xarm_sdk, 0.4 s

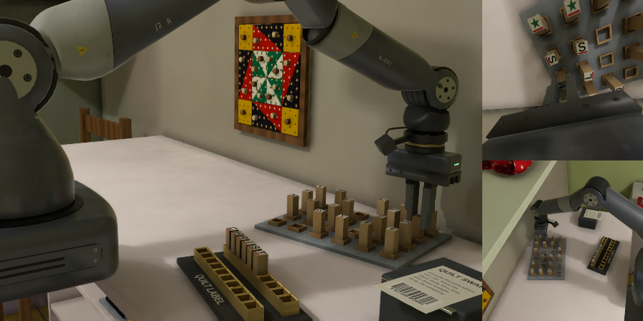R 680 -110 46, -1 0 -100, -20 98 0, 15. Base. Camera -77 -730 351, 53 82 -21, 84 -54 1
arm.set_servo_cartesian([680.0, -110.4, 45.9, 179.9, -0.3, -168.7])
arm.set_gripper_position(115)
base.move(0.0, 0.0, 0.0)

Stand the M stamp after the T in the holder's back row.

arm.set_servo_cartesian([680.1, -110.9, 77.3, 179.9, -0.4, -165.1])
arm.set_gripper_position(0)
base.move(-0.2, 0.2, 0.0)
